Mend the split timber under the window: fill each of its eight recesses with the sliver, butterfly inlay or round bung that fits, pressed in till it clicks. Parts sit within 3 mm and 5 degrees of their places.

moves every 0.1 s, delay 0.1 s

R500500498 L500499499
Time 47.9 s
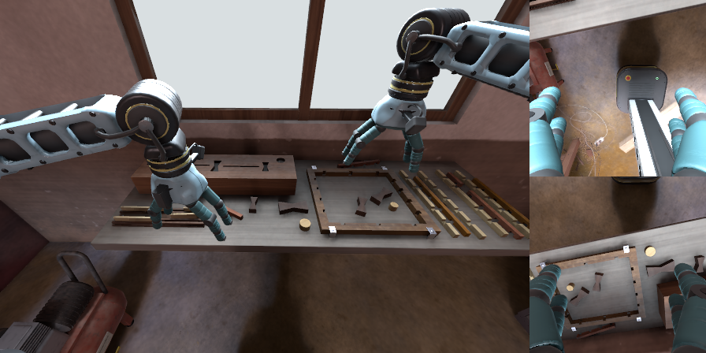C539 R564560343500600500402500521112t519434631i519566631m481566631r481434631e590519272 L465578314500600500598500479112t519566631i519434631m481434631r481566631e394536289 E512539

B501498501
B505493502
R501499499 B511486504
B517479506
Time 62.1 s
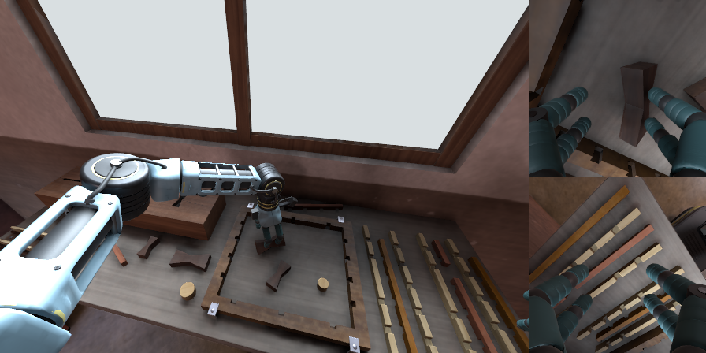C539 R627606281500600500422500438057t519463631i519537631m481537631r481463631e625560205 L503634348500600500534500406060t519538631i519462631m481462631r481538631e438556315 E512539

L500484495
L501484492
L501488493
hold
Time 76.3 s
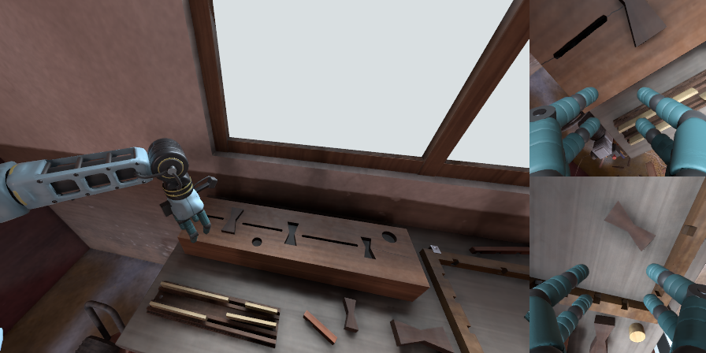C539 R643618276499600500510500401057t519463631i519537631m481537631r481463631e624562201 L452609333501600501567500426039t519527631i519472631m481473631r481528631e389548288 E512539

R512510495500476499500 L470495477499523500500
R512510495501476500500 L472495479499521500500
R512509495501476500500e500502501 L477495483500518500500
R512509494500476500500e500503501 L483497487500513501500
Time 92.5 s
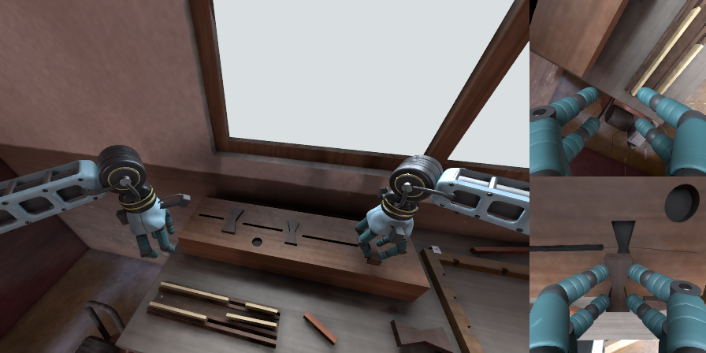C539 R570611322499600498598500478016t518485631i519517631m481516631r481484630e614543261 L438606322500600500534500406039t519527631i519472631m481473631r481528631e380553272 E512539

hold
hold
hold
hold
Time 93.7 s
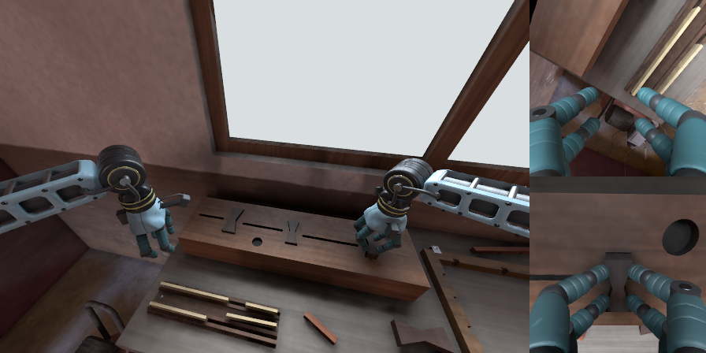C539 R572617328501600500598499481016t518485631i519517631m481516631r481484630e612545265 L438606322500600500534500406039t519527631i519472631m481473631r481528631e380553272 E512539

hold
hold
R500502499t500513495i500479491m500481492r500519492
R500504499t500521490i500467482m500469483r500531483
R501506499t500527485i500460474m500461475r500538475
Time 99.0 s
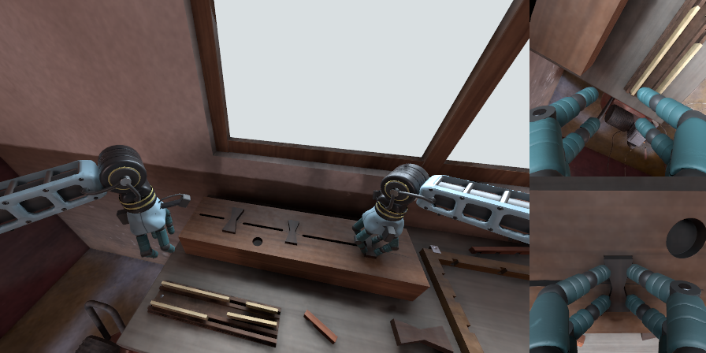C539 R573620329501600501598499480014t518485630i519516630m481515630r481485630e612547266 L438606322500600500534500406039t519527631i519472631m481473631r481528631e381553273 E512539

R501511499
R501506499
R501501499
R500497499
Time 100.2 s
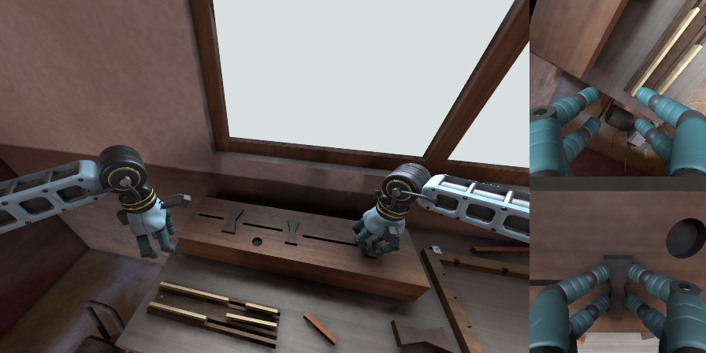C539 R572620328500600500598500480015t518485630i519516630m481516630r481485630e612547264 L439607321500600500533500405034t519525631i519474631m481475631r481526631e380553272 E512539

R501498498t500497500i500503500m500503500r500497500 L543515474500512500500t500495500i500505500m500505500r500496500
R502491497t500495500i500504500m500504500r500495500 L551518469500514499500i500504500r500496500e519491533
R506483494t500482500i500517500m500517500r500482500 L554520467500515499500r500496500
R518480484t500479500i500519500m500520500r500479500 L556520466500515499500t500498499i500504499m500504499r500497499
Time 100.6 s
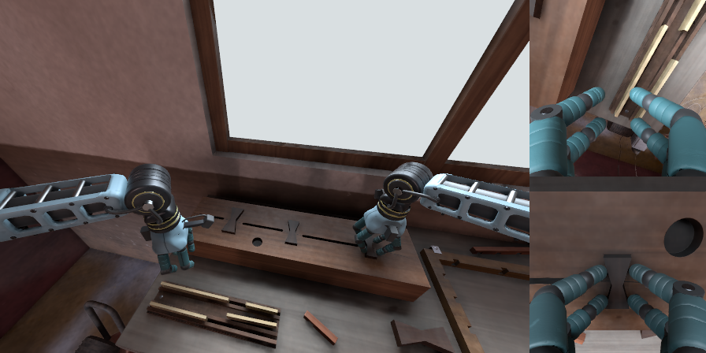C539 R573618327500600501598500480024t518480630i519520631m481520630r481480630e613547264 L454612313499600500519500402023t519519631i519480631m481480631r481522631e384551279 E512539

R531481472t501485500m500516500r500484500 L556520465500515499500t499500500i500501500m500501500r500498500
R543486463i500508500r500492500e526498456 L557520465500516499500
R548490457e526500448 L557519465500516499500t500501501
R550493456t500499501r500499501 L555519467500515499500
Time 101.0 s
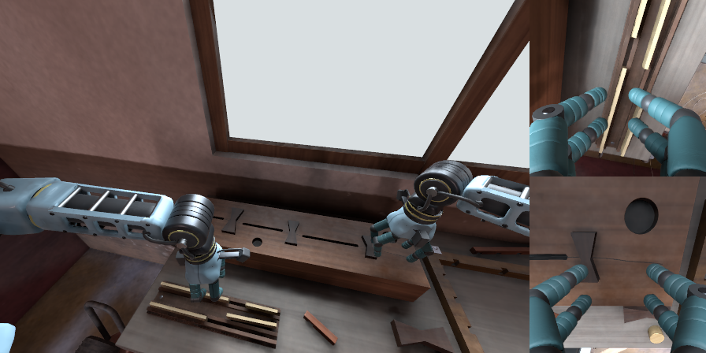C539 R583612319500600501598500480059t519462630i519537631m481537631r481462630e619545254 L473620301499600500501500400021t518519631i519481631m481481631r481519631e396549295 E512539

R550493455 L552518469500514499500e562503538
R550493455 L542515475500511499500
R550493455 L531511480500509499500
R550493455 L518506488
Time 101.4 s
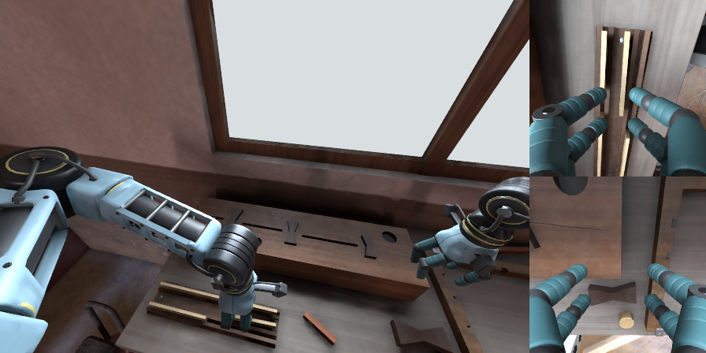C539 R600610304500600502598501480060t519461631i519538631m481538631r481462631e626548234 L489625292499600500485500401022t519519631i519481631m481481631r481519631e416549309 E512539

R549493456
R547493457
R544493460
R537494467
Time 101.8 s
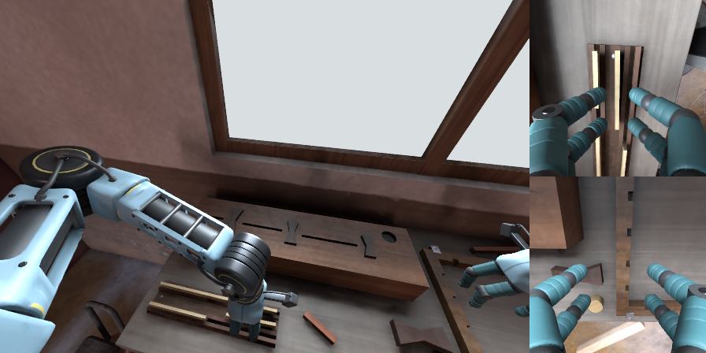C539 R617608289499600502598501480060t519462631i519538631m481538631r481462631e627554215 L493626290500600500482500402022t519519631i519481631m481481631r481519631e423550312 E512539

R527496475
R516498485
hold
R501499498499500500500
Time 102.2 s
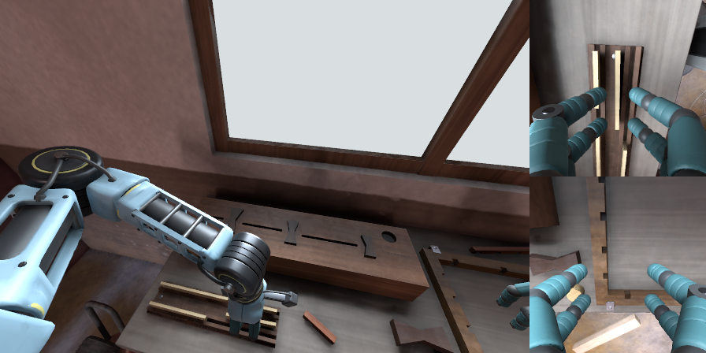C539 R626607282500600501598501480060t519462631i519538631m481538631r481462631e625558205 L492626290500600500482500402022t519519631i519481631m481481631r481519631e422551312 E512539

hold
hold
L498508500t500496499i500504500m500504500r500496500
L498516500
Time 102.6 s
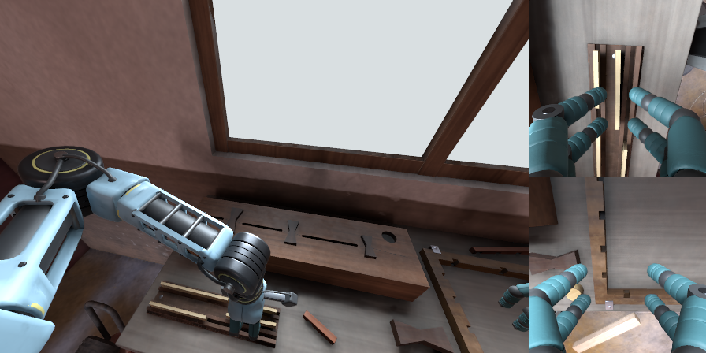C539 R626607281499600500598501480060t519462631i519538631m481538631r481462631e625558205 L493627290500600500482500402022t519519631i519481631m481481631r481519631e422550312 E512539

L498522500t500496500
L498521500t500495498i500507497m500507497r500494498
L498517499t500501500i500501500m500501500r500501500
L499511499t500501501r500500501
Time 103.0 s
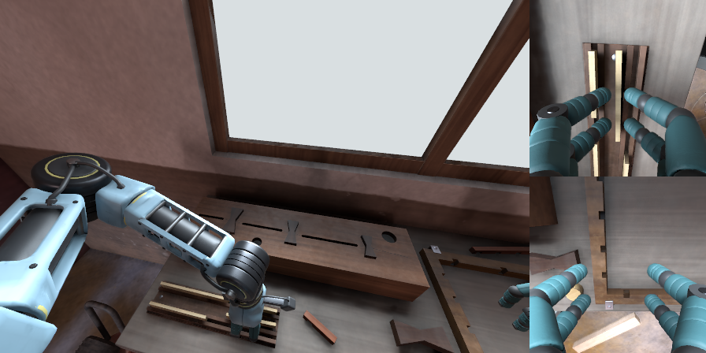C539 R626607281499600500598501480060t519462631i519538631m481538631r481462631e625558205 L492634290500600500482500402010t519513630i519487630m481487630r481514630e423554312 E512539

L499507499
L499505499
L499504499
hold
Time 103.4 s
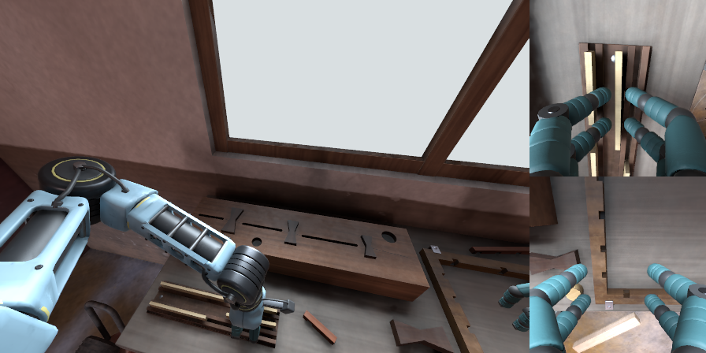C539 R626607281499600500598501480060t519462631i519538631m481538631r481462631e625558205 L492636290500600500482500402014t519515632i519486631m481486631r481515631e424556312 E512539

hold
hold
Lt500494499i500505500m500504500r500495500
hold
Lt500494500i500505500m500504500r500494500
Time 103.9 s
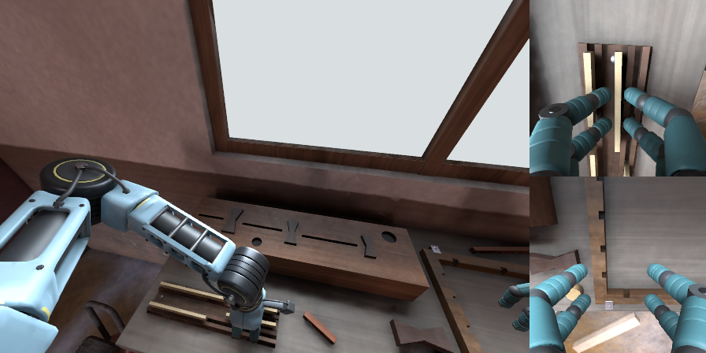C539 R626607281499600500598501480060t519462631i519538631m481538631r481462631e625558205 L492637290500600500482500402012t519514631i519486631m481486631r481514631e424556312 E512539

Lt500495500i500505500m500504500r500494500
Lt500501500i500501500m500504500r500494500
Lt500498499i500504498m500503499r500497498
Lt500494497i500510495m500509496r500491495
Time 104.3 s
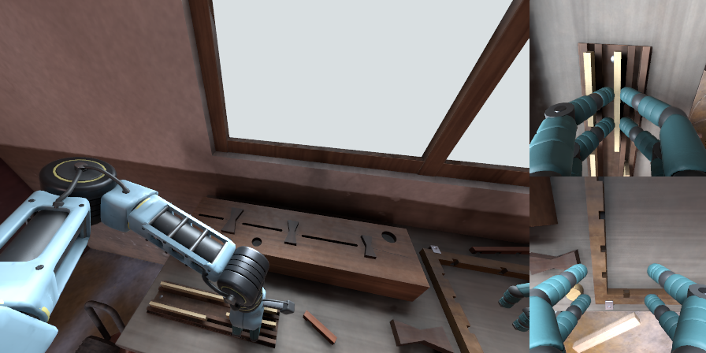C539 R626607281499600500598501480060t519462631i519538631m481538631r481462631e625558205 L492637290500600500482500402004t519510631i519489632m481490631r481509632e424556312 E512539

Lt500489495i500516492m500514493r500485492
L499498499t500489495i500516492m500515492r500484492
L499489499
L499478501
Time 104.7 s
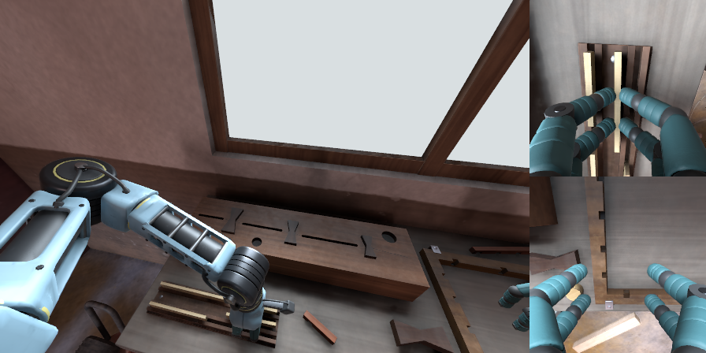C539 R626607281499600500598501480060t519462631i519538631m481538631r481462631e625558205 L492636290500600500482500402001t519508630i519491631m481491630r481508631e424556312 E512539

L500465509
L502457520499501500500
L503455534
L505457546
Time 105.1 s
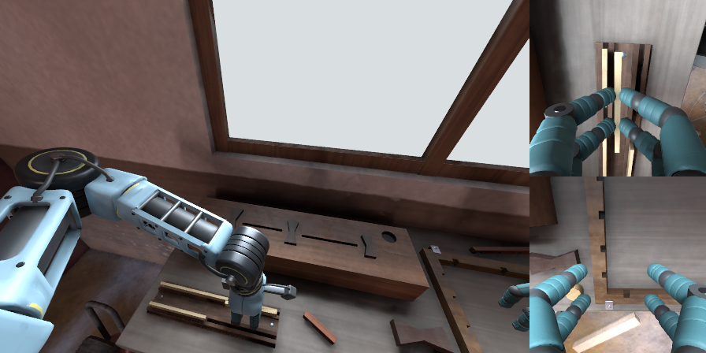C539 R626607281499600500598501480060t519462631i519538631m481538631r481462631e625558205 L493625294500600500482500402001t519508630i519491631m481491630r481508631e421551312 E512539

L506462555500501500500
L506468559e502487499
L506479562501501500500e509492502
L507488564501501500500e513496504
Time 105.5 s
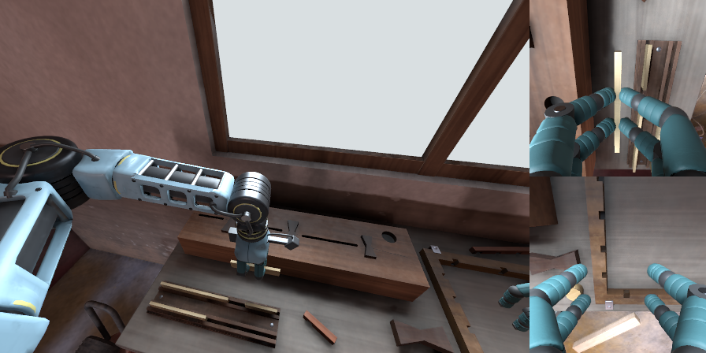C539 R626607281499600500598501480060t519462631i519538631m481538631r481462631e625558205 L495612313500600499481499402001t519508630i519491631m481491630r481508631e419545310 E512539

L507497564501502500500e517502506
L506502562e520506507
R499499499 L505504550e519505506
L503504537
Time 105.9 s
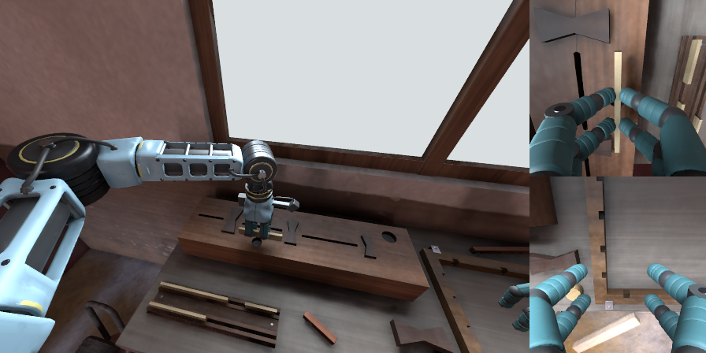C539 R626607281500600500598501480060t519462631i519538631m481538631r481462631e625558205 L498611335500600499479499402001t519508630i519491631m481491630r481508631e424545312 E512539

L501502520
L500501509
hold
hold
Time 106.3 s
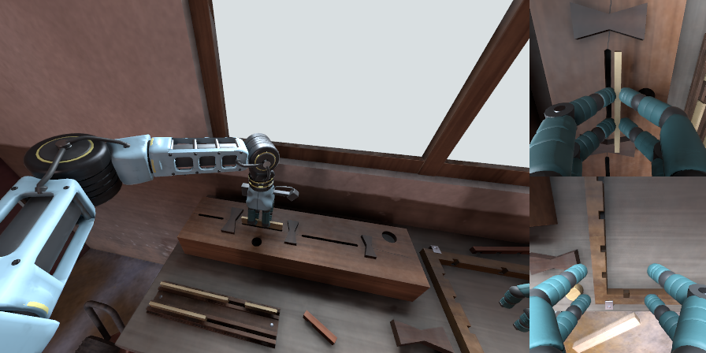C539 R626606281499600500598501480060t519462631i519538631m481538631r481462631e625558204 L499611342500600500479500402001t519508630i519491631m481491630r481508631e428546313 E512539

hold
L498505504501501499500
L498510509
L498513509
L499513506
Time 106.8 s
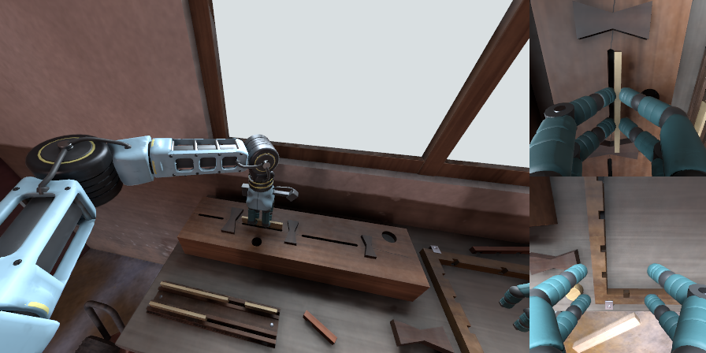C539 R626606281499600500598501480060t519462631i519538631m481538631r481462631e625558205 L498613343501600500478501402001t519508630i519491631m481491630r481508631e428547313 E512539

L499512502
L499511500
hold
hold
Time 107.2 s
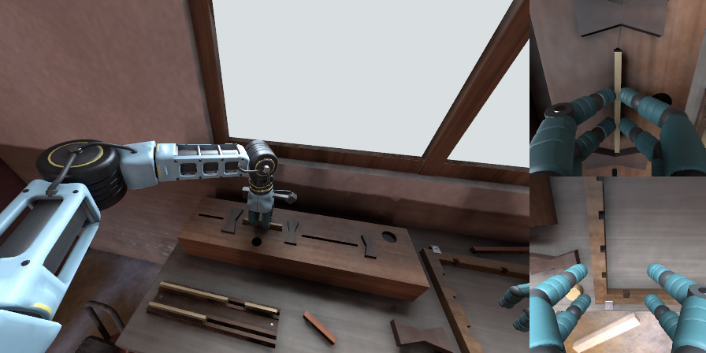C539 R626606281499600500598501480060t519462631i519538631m481538631r481462631e625558204 L498617345501600500478501402001t519508630i519491631m481491630r481508631e429549313 E512539

hold
L499500499
hold
Lt500488494i500519490m500518490r500480489
L499501499t500479488i500531480m500530480r500469479
L499503499t500474484i500537472m500536473r500463471
L499505499i500538471m500536472r500463471
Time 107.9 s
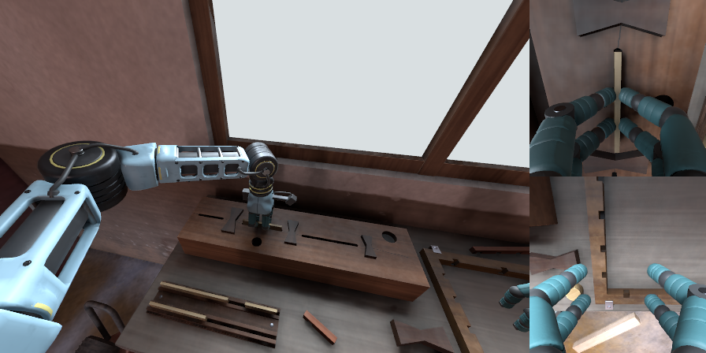C539 R626606281499600500598501480060t519462631i519538631m481538631r481462631e625558205 L499618345501600501478501402000t519508630i519491630m481491630r481508631e429549313 E512539

L499507500
L498508500m500536472
L499509499
L499512499
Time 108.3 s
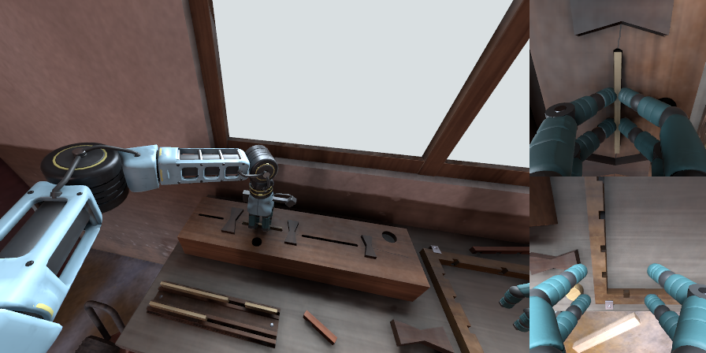C539 R626606281499600500598501480060t519462631i519538631m481538631r481462631e625558205 L499620345501600501478501402000t519507630i519492630m481492630r481507630e430550314 E512539

L499514499
L499514500
hold
L499510500
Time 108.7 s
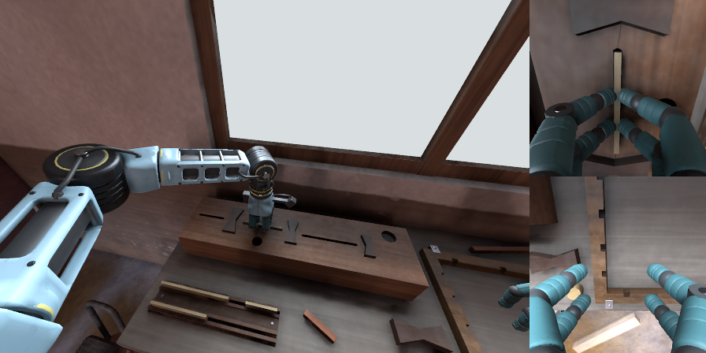C538 R627606282500600501598501480060t519462631i519538631m481538631r481462631e626558206 L499621346501600501479502402000t519507630i519492630m481492630r481507630e430551315 E512539

L499506500
L499501500
L499497500
hold
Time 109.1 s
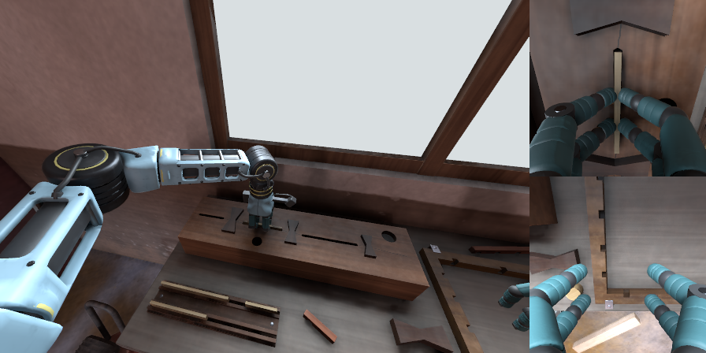C539 R627606282499600500598501480060t519462631i519538631m481538631r481462631e626558206 L499620346501600501479501402000t519507630i519492630m481492630r481507630e430550314 E512539

L499497499
hold
hold
L500498499t500480488i500530480m500529481r500470480
L500499499t500493497i500511495m500511495r500489495
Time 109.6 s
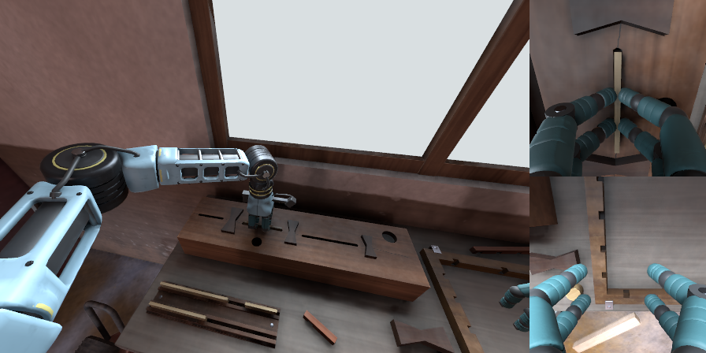C539 R626606281499600500598501480060t519462631i519538631m481538631r481462631e625558204 L498620345501600500478501402000t519507630i519492630m481492630r481507630e429550313 E512539

Lt500501500i500499500m500499500r500501500
L499498499t500503500i500497500m500497500r500503500
L499490496t500505500i500495500m500495500r500505500
L499482490t500518500i500483500m500482500r500518500
L499481472t500517500i500483500r500518500
